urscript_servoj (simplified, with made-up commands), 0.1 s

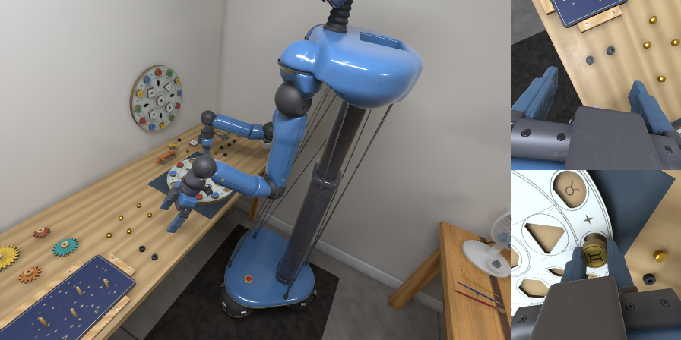R joints -20 14 88 0 -102 -4, 495 -65 53, 0 0 -100, 40 -91 0, 29. L joints 44 -7 133 -1 -94 1, 356 487 187, 36 38 -85, 72 -70 0, 94. Torso joints 774. Base. Camera -11 982 880, 17 -78 -61, -94 -32 15
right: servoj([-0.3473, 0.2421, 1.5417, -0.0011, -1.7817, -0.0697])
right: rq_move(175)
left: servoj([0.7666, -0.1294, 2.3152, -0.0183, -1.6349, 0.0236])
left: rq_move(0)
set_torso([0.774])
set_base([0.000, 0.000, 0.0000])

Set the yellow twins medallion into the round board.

right: servoj([-0.3406, 0.2421, 1.5353, 0.0077, -1.7756, -0.0484])
right: rq_move(210)
set_base([0.000, 0.000, 0.0002])
